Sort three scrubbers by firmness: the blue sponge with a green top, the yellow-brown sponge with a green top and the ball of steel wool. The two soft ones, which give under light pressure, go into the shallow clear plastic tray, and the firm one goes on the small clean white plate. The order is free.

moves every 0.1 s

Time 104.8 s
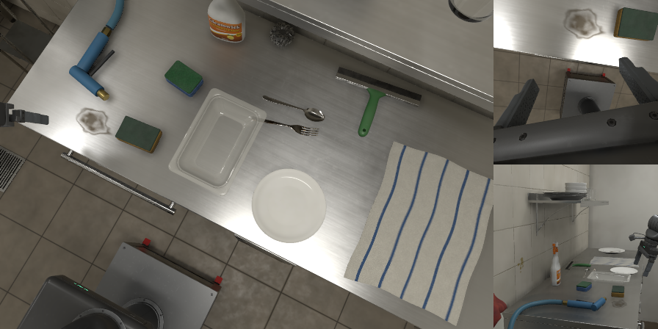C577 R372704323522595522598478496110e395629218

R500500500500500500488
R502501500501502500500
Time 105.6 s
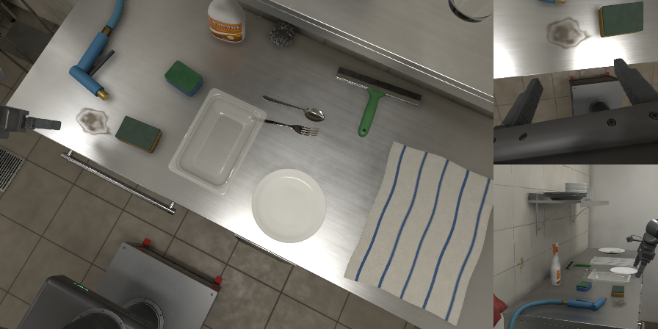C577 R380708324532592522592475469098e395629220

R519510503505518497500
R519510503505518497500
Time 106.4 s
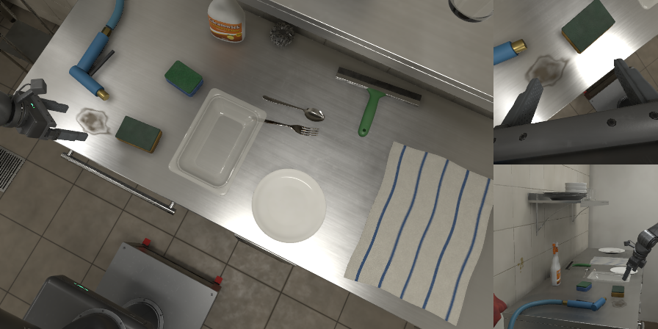C577 R397717327550585513559477423098e394632228

R518509502505518497500
R518510502505518497500
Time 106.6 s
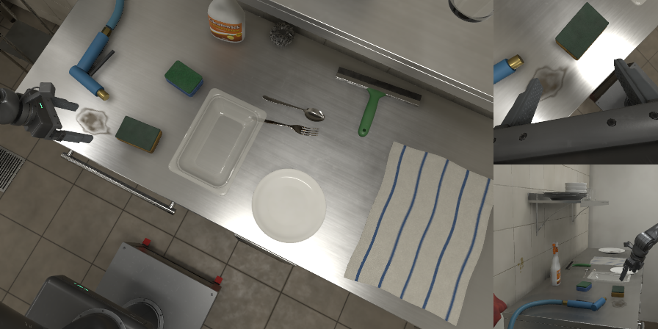C577 R400719327554584509547479415098e394633231

R518511502506518497500
R517511502505518496500
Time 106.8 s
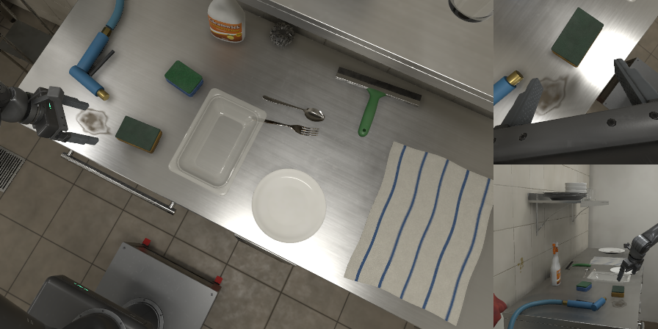C577 R404722327557582505535482408098e394635234

R517510502505518496500
R517510502505518497500
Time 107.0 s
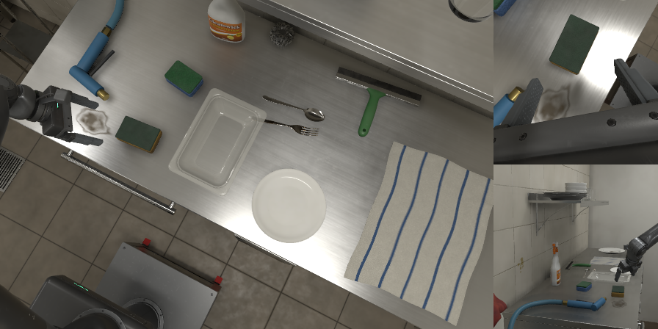C577 R408724328559580500522484404098e394636237

R518510501505517497500
R518511501505517497500
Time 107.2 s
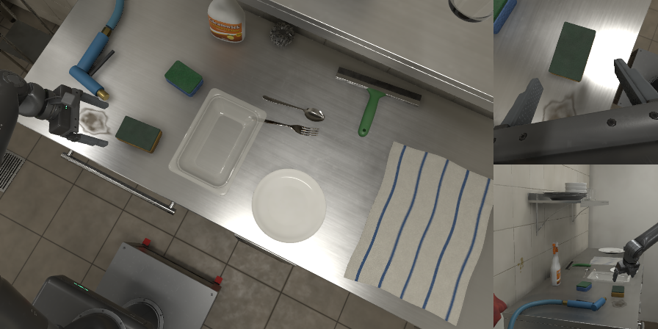C577 R412726328561579495509487401098e394638240

R517511501506518497500
R516511502505518497500
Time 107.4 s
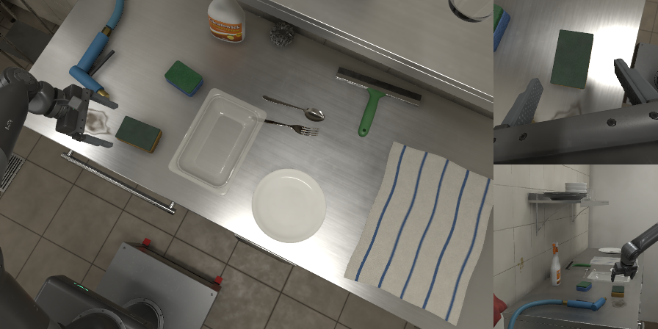C577 R415729328561578490495492400098e394640244

R515510502505516497500
R513509501504514497500
